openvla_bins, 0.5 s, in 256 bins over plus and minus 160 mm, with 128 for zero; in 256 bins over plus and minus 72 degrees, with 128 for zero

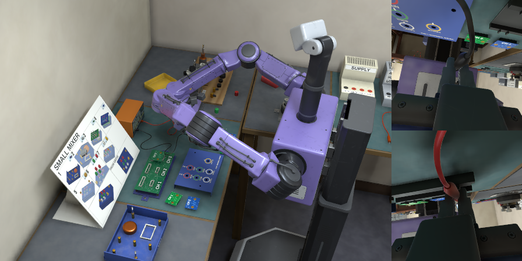R 67 -23 1940, 73 63 29, 23 -62 75, 10. L 30 21 1767, 73 62 29, 23 -62 75, 10. Base. Camera 1246, 3 -77 -64

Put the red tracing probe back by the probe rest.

128 128 128 128 128 128 91 128 128 128 128 128 128 1 128 128 128
